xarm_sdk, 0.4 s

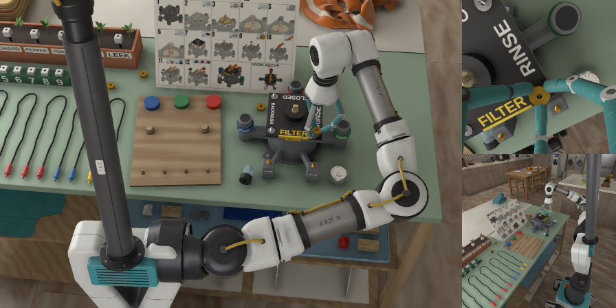R 513 -427 135, 1 0 -100, -90 -44 -1, 18, tips 0 -14 198, 14 5 199, -13 11 199. Base. Camera -460 -269 1411, 57 4 -82, 4 -100 -2
arm.set_servo_cartesian([513.0, -427.2, 134.9, -179.7, -0.1, -63.6])
arm.set_gripper_position(86)
arm.move_thumb(0.0, -14.3, 197.7)
arm.move_index(14.0, 4.8, 198.7)
arm.move_middle(-12.8, 10.6, 199.1)
base.move(0.0, 0.0, 0.0)

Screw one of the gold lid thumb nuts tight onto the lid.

arm.set_servo_cartesian([512.9, -426.6, 135.6, -179.8, 0.0, -89.2])
arm.set_gripper_position(121)
arm.move_thumb(0.0, 8.8, 189.0)
arm.move_index(-23.5, -3.3, 182.2)
arm.move_middle(16.5, -18.0, 181.0)
base.move(0.1, 0.0, 0.0)
